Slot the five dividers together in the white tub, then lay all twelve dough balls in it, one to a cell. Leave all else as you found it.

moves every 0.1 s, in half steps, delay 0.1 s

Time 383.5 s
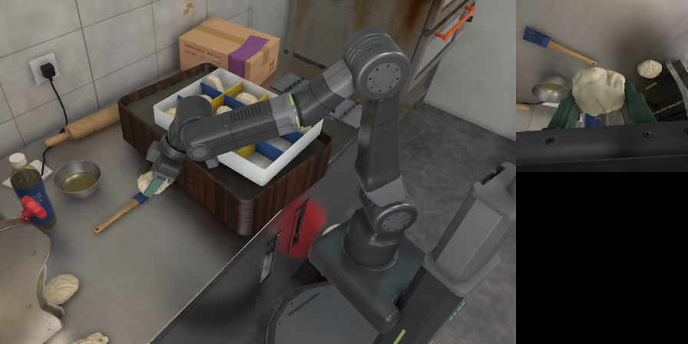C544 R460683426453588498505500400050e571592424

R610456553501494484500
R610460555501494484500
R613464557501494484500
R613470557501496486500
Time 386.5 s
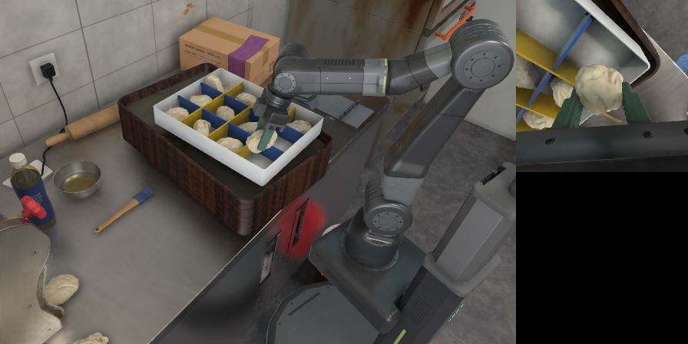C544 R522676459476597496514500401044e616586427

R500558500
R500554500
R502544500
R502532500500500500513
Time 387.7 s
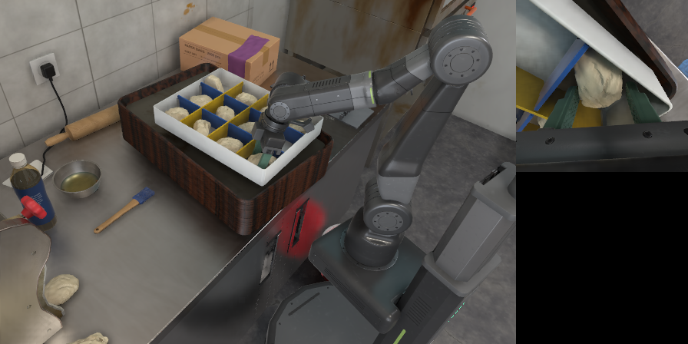C544 R522691459476597496514500401057e609586428

R436442465500494502508
R408468448500490504500
R391488439498484506513
R385504435496480508500
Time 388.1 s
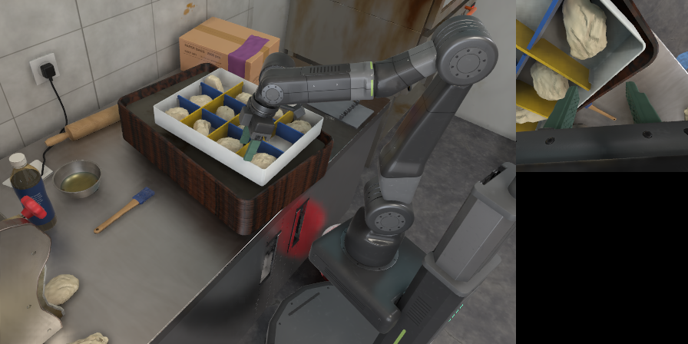C544 R511678452475597496518501402057e607586429

R385514435496478508510
R389524435496476510500
R389530435496474510505
R391536437496472510500
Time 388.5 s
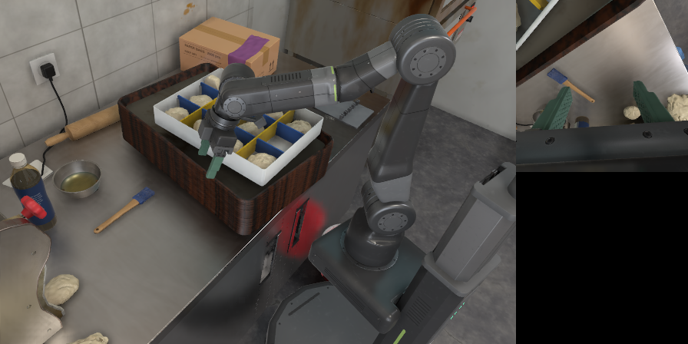C544 R487680438471595490533500406075e588587429

R391542437494472510504
R393546439493472512500
R395548438493472512500
R397548438494472510500
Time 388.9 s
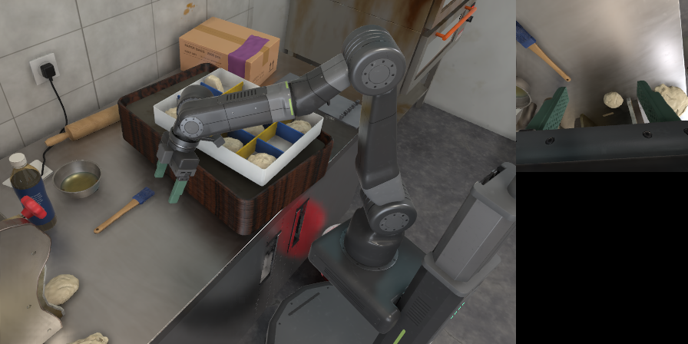C544 R463689424468593480552500414084e566594426

R397550438494472508500
R397550438492472508500
R399552440492474510500
R401554440492476508500
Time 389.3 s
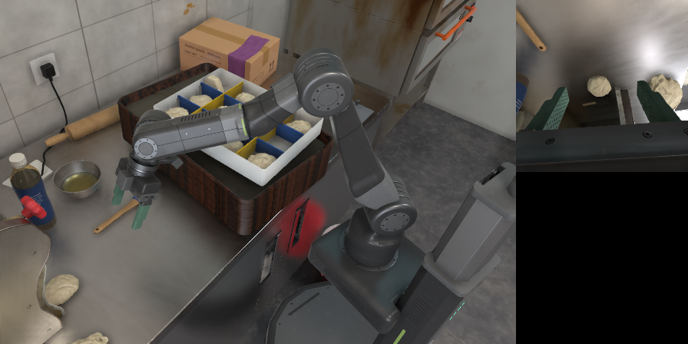C544 R441699410468590470568500427084e544606422

R403556440492478506500
R409558442494482506500
R424560447496484506500
R444558458496490504500
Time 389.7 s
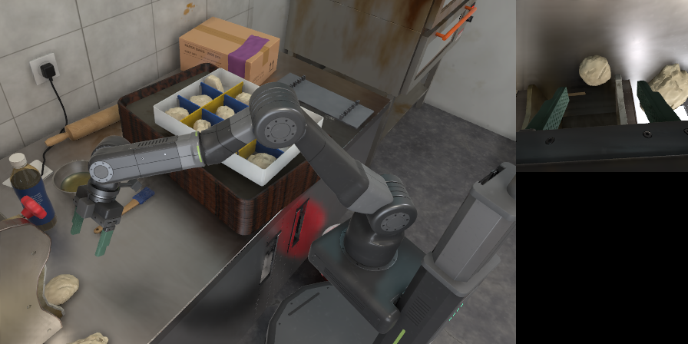C544 R421712397470587461579500439084e525624417

R463554472496494504500
R483532487
R496510496
hold
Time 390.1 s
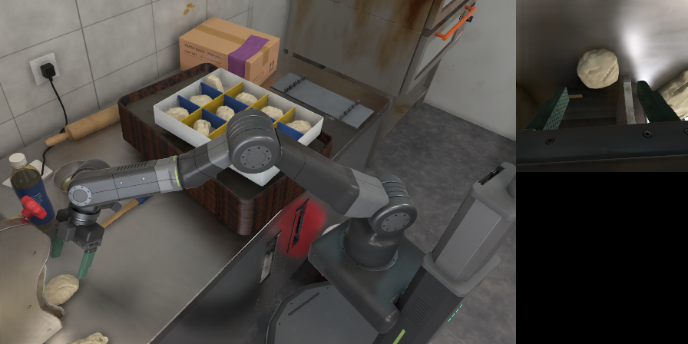C544 R412723390471586457582500443084e516636414

hold
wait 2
R504496500
hold
hold
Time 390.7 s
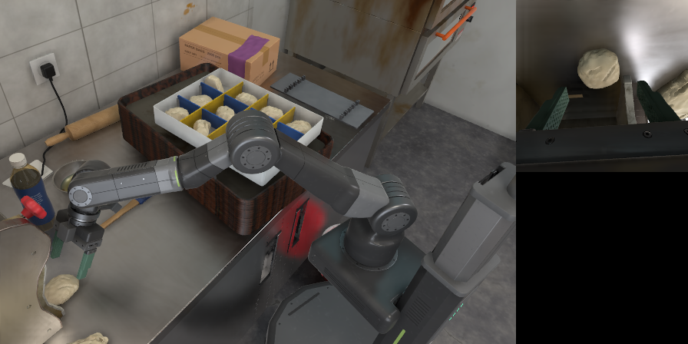C544 R412722390470585457582500443084e516636414

hold
R490524490
R477548483
R475558477
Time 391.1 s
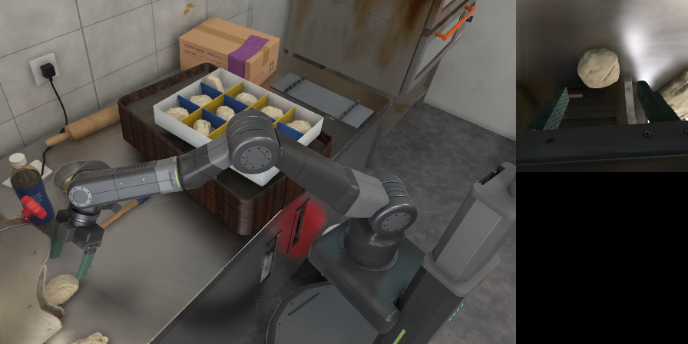C544 R412722390470585457582500443084e515638414

R481550477500500500500
R487542477
R489536480
R493520488
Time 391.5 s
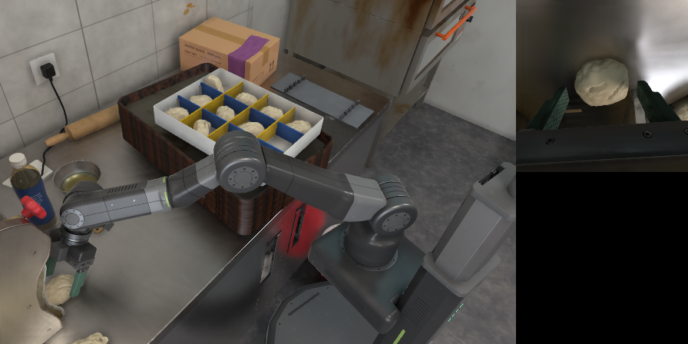C544 R407734385471586458582500443084e510649411

hold
hold
R504496502500500500469
hold
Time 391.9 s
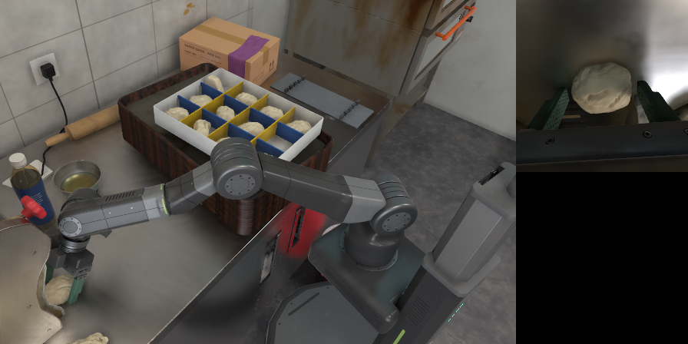C544 R405738383471586457582500443084e509651410

hold
R502498500
hold
hold
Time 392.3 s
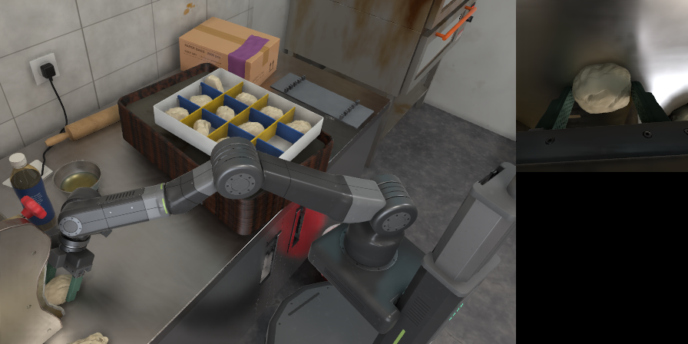C544 R405738383471586457582500443059e509651410

hold
hold
R502476500
R504452500
R510424506
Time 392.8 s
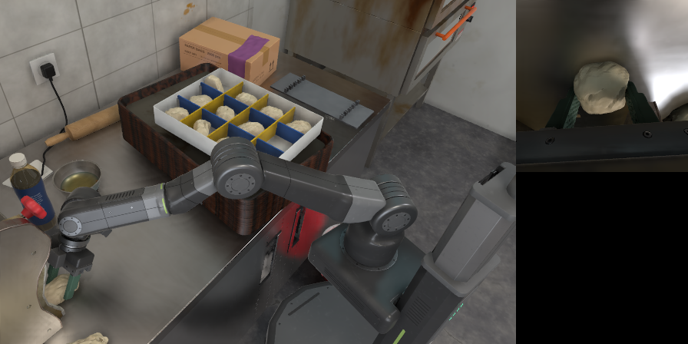C544 R405737383471586457582500443054e509651410

R523412515500502500500
R549410534502506500500
R576420551502510500500
R591428560502512498500
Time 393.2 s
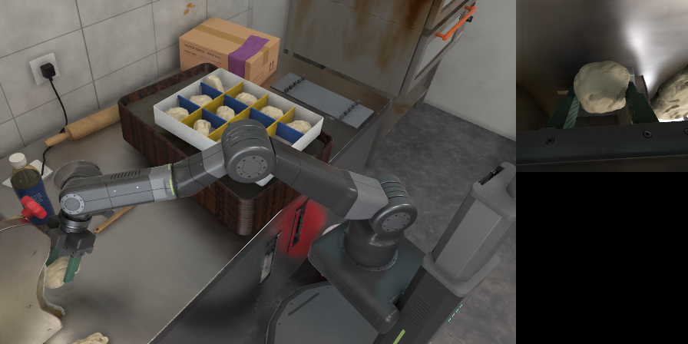C544 R410720387470586458581500442054e516637412

R593434564504514496500
R595438566506516496500
R597438566506518496500
R597438566504518494500
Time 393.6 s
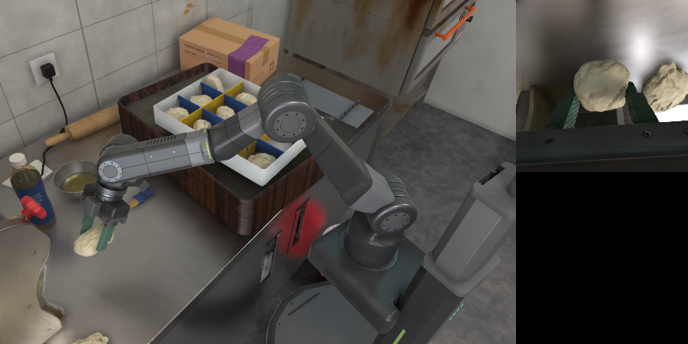C544 R429706401467587464575500433053e533615419

R595438566504520494500
R595440566506520494500
R597440566506522494497
R597440568506522492496
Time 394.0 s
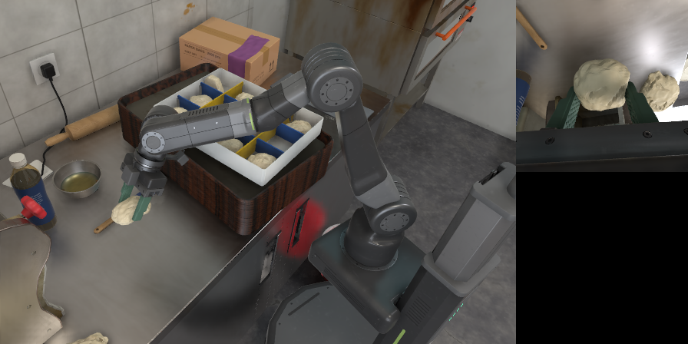C544 R449694415466589471564500423053e553600424

R597440568506522492509
R597442568506522492500
R599444568504522492500
R599448572504522492497
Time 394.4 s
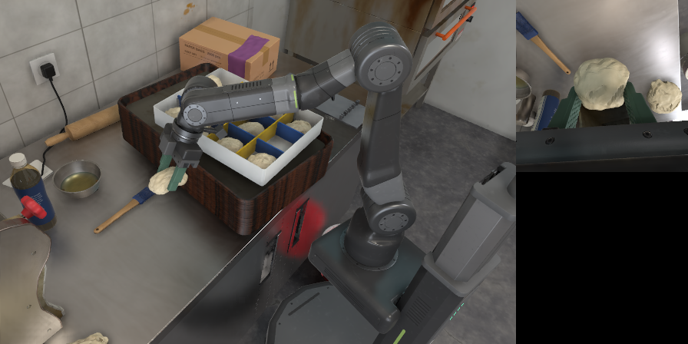C544 R469681429466592480551500414050e574591428

R601452574504522492497
R601458574504522492500
R603462574504522492497
R603468576504520490500
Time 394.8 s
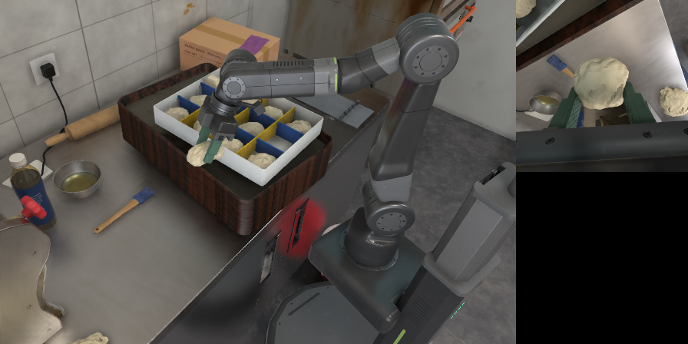C544 R491672444468594487537500407051e594586430

R605474578504518492500
R605484578502518492500
R605490578502516492500
R603500578502514492500
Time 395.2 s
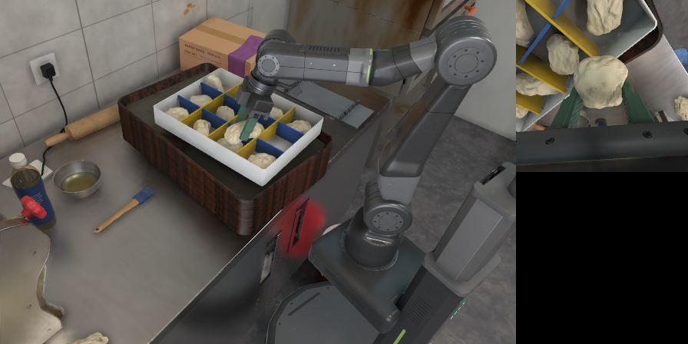C544 R513666460472596493524500403047e611586428

R601510576502512494500
R585520564502508496500
R564524549502504496500
R535518529
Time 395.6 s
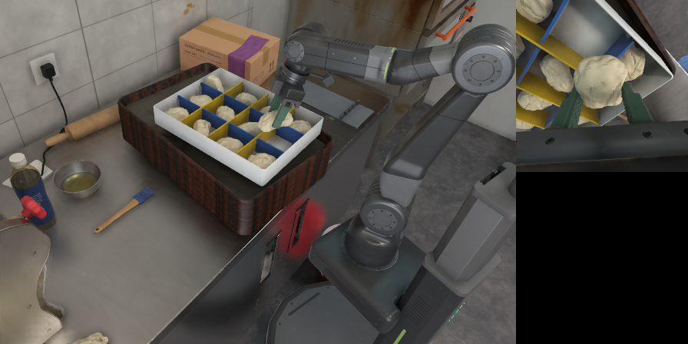C544 R533668476474597496515500401046e618587423

hold
hold
hold
hold
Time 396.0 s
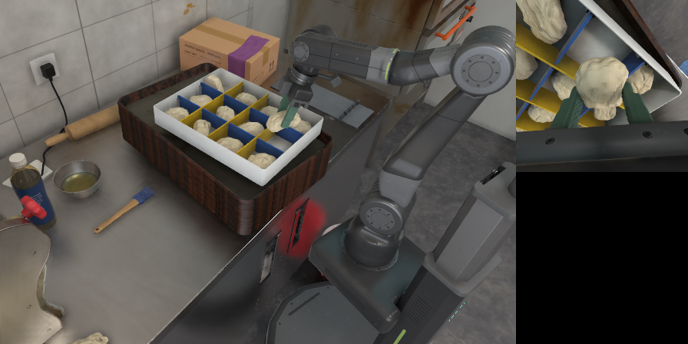C544 R538671479476597496515500401046e618587422

hold
R498500500
hold
R498500502
R500500502500502500497
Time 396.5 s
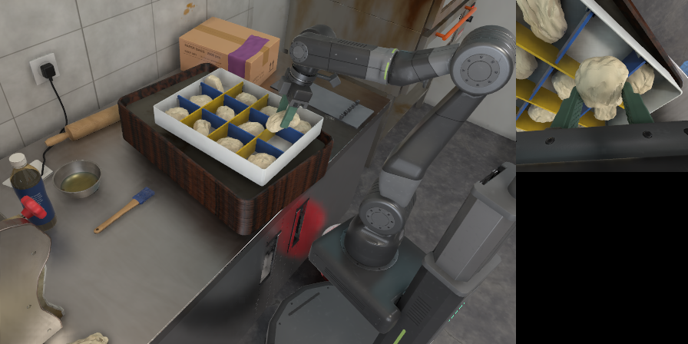C544 R537671479476597496515500401046e618587422

R500498500500502500496
R500498498500500500509
hold
R500500500500500500497
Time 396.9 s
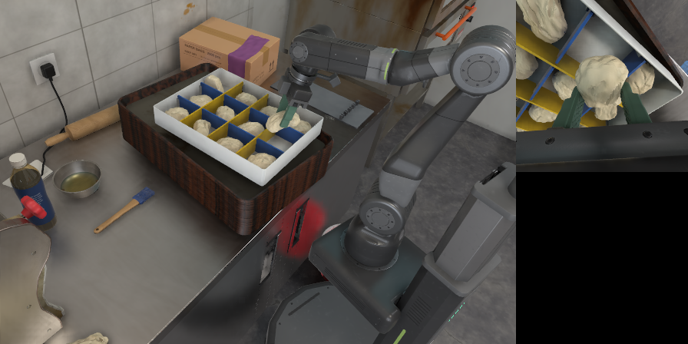C544 R537671479476597497514500401043e618587422

hold
hold
hold
hold
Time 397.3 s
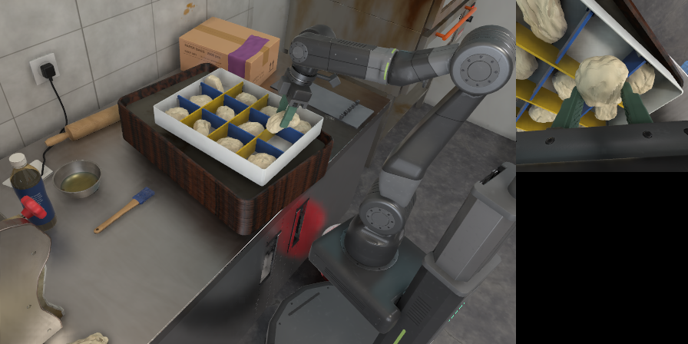C544 R537671479476597497514500401042e617587422

hold
hold
R502526500
R502552500
R502564502
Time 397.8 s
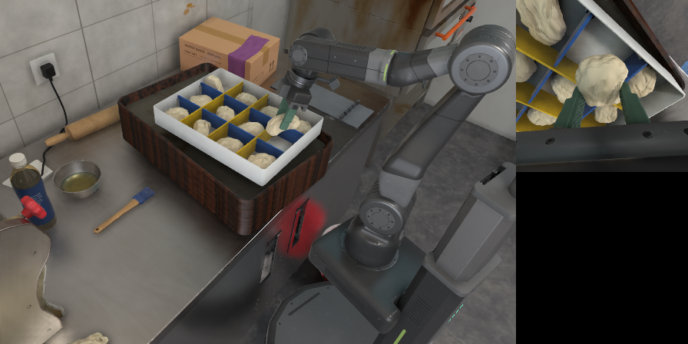C544 R537675479476597497514500401041e617586423

R502562502
R500560500
R500558500
R500546500
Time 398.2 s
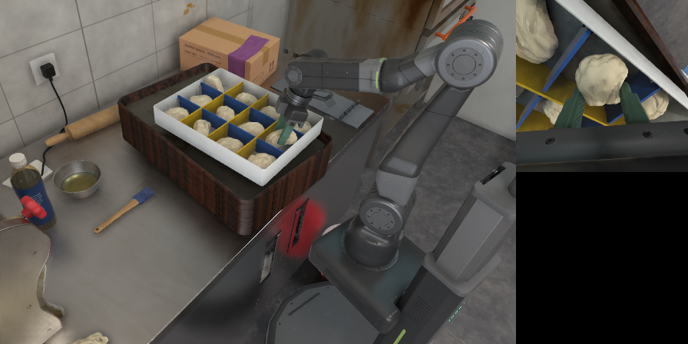C544 R537688479476597497514500401041e612586426

R502534500500500500513
R500518500
hold
hold
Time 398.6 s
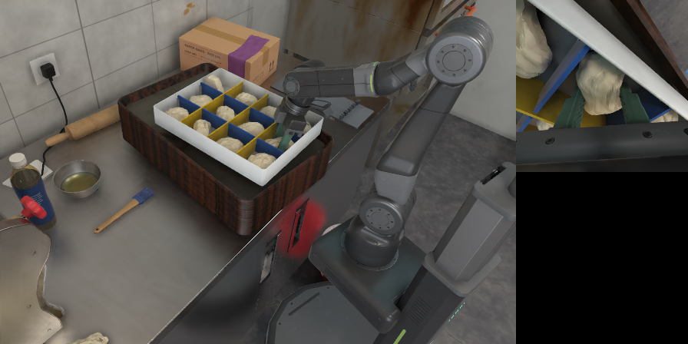C544 R538694479476597497514500401051e608586428

hold
hold
R502462500
R502424500
R504400498
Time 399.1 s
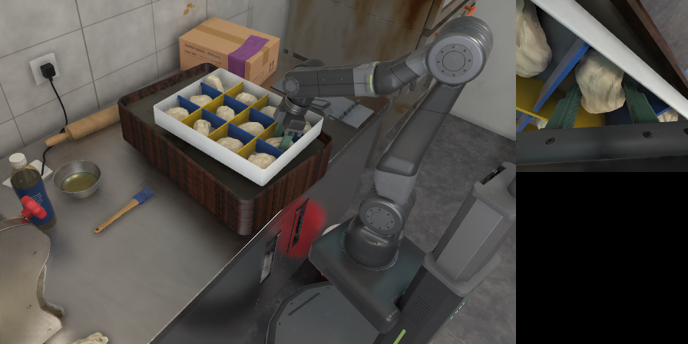C544 R537692479476597496514500401054e609586427

R506396496500500500527
R515392487
R527394479500500500540
R535396472500500500540
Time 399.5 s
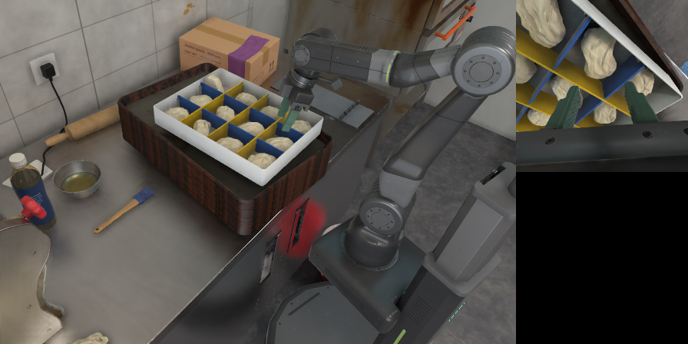C544 R539670478476597497514500401054e620587421

R529420477500500500535
R514460489
R502490498
hold
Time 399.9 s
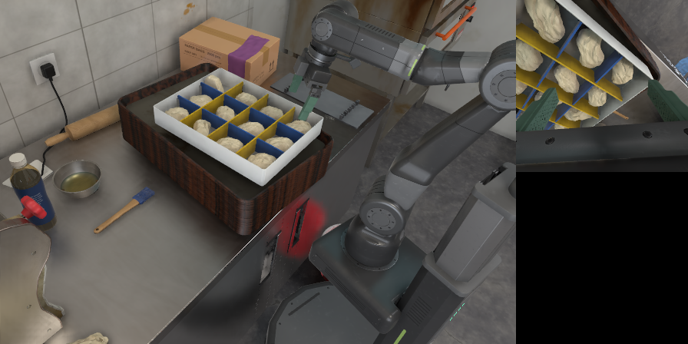C544 R545653474475597498514501401110e629589416

hold
hold
hold
hold
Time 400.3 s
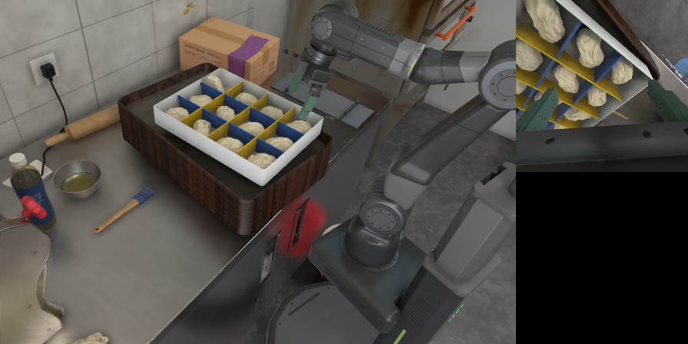C544 R545653474476597497514501401110e629589416

hold
hold
hold
hold
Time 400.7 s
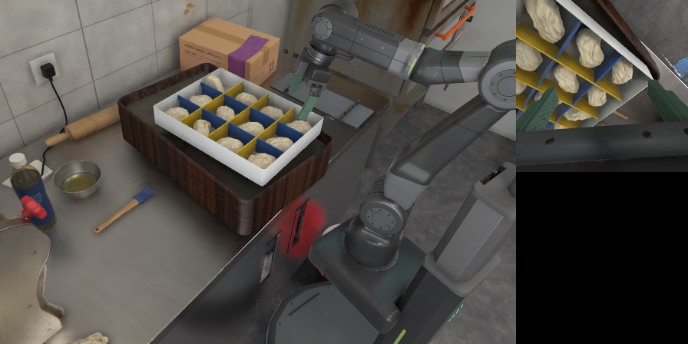C544 R545653474476597497514501401110e629589416

done
